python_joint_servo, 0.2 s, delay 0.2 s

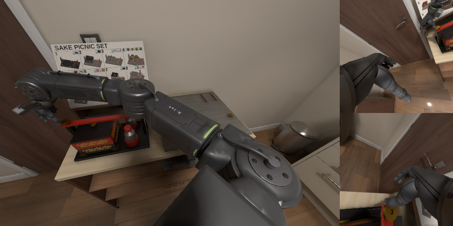R joints 94 -2 -85 46 78 -61 20, 671 83 989, -1 0 -100, 86 50 -1, 53, tips 16 7 105, 20 72 105, 5 73 105, -8 34 55, -18 32 50. L joints 9 118 19 114 108 -69 32, 429 344 1162, 0 0 -100, -100 0 0, 81, tips 13 10 103, 18 -89 104, 3 -90 105, -11 -90 102, -24 -88 86. Torso joints 652. Base. Head -42 43. Camera 115 -53 1328, 54 -50 -68, -67 -74 0
right.servo_j([1.639, -0.028, -1.479, 0.795, 1.362, -1.067, 0.341])
right.gripper.move(0.053)
right.move_thumb(0.016, 0.007, 0.105)
right.move_index(0.020, 0.072, 0.105)
right.move_middle(0.005, 0.073, 0.105)
right.move_ring(-0.008, 0.034, 0.055)
right.move_little(-0.018, 0.032, 0.050)
left.servo_j([0.152, 2.057, 0.326, 1.995, 1.888, -1.213, 0.564])
left.gripper.move(0.081)
left.move_thumb(0.013, 0.010, 0.103)
left.move_index(0.018, -0.089, 0.104)
left.move_middle(0.003, -0.090, 0.105)
left.move_ring(-0.011, -0.090, 0.102)
left.move_little(-0.024, -0.088, 0.086)
torso.move(0.652)
base.move(0.000, 0.000, 0.000)
head.move(-0.739, 0.744)

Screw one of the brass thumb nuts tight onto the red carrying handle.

right.servo_j([1.630, 0.032, -1.462, 0.817, 1.365, -1.065, 0.295])
right.gripper.move(0.052)
right.move_thumb(0.011, 0.008, 0.104)
right.move_index(0.020, 0.073, 0.106)
right.move_ring(-0.008, 0.034, 0.054)
right.move_little(-0.018, 0.033, 0.050)
left.servo_j([0.155, 2.058, 0.327, 1.997, 1.889, -1.214, 0.566])
head.move(-0.738, 0.744)
